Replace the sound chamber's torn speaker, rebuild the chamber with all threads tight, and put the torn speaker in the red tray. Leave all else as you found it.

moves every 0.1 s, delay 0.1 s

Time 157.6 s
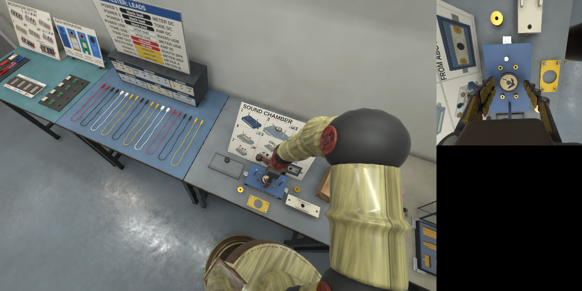C562 R563732327500600500459500409070e558567285

R500503498
hold
hold
hold
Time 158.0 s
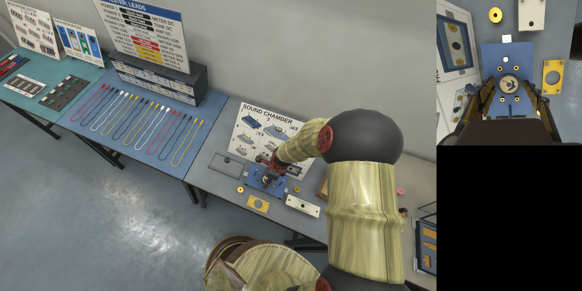C562 R563735327500600500459500409070e558569286

R500498499500500500476
hold
hold
hold
hold
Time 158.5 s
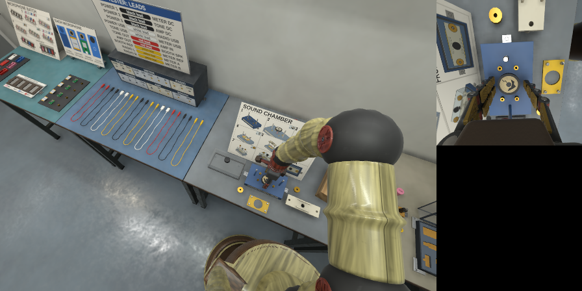C562 R563735327500600500459500409069e558569286

hold
hold
hold
hold
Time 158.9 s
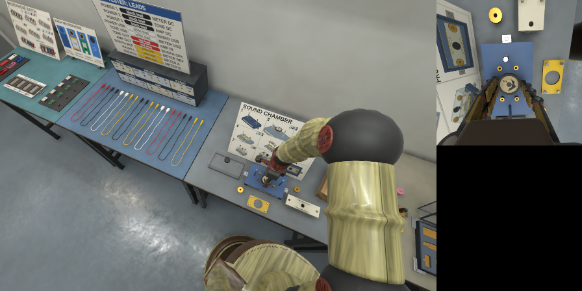C562 R563735327500600500459500409054e558568286

hold
R500498499
R500493499
R500485499
